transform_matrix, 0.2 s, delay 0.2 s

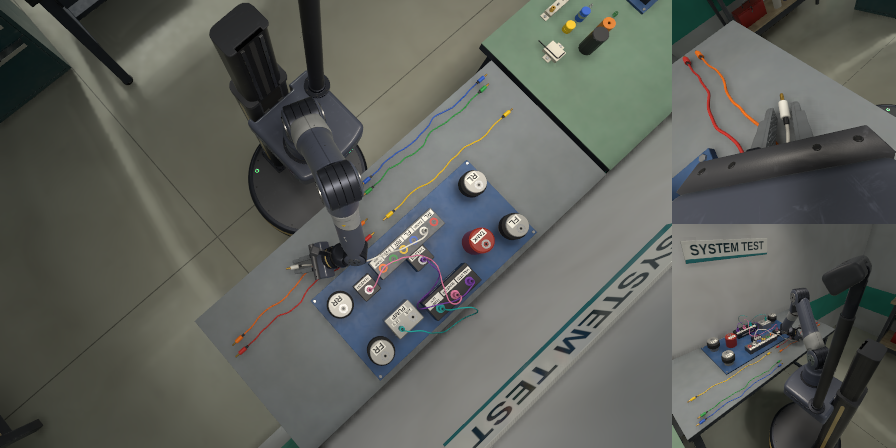R 346 -304 15, -42 -70 -57, -86 52 -1, 23. Base. Camera 466 -250 1370, -10 10 -99, 68 73 0
matrix: -0.299 -0.855 -0.423 0.346 -0.485 0.518 -0.705 -0.304 0.822 -0.005 -0.569 0.015; gripper: 0.023
base: 0.000 0.000 0.000

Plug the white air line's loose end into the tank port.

matrix: -0.308 -0.855 -0.417 0.345 -0.485 0.518 -0.705 -0.304 0.818 -0.015 -0.574 0.013; gripper: 0.000
